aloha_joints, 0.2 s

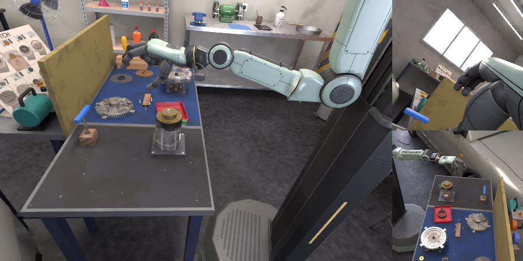R joints -3 -14 116 10 -24 -9, 601 60 296, 67 8 -74, 74 8 67, 80, tips 19 6 149, 31 105 150, 8 106 150, -13 48 79. Torso joints 836. Base. Camera 291 645 582, 14 -78 -61, -96 -25 9
[-0.046, -0.239, 2.029, 0.167, -0.416, -0.165, 0.69, 0.019, 0.006, 0.149, 0.031, 0.105, 0.150, 0.008, 0.106, 0.150, -0.013, 0.048, 0.079, 0.836, 0.000, 0.000, 0.000]

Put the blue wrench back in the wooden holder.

[-0.048, -0.242, 2.028, 0.168, -0.411, -0.164, 0.70, 0.019, 0.006, 0.149, 0.031, 0.106, 0.150, 0.008, 0.106, 0.150, -0.013, 0.048, 0.079, 0.836, 0.000, 0.000, 0.000]
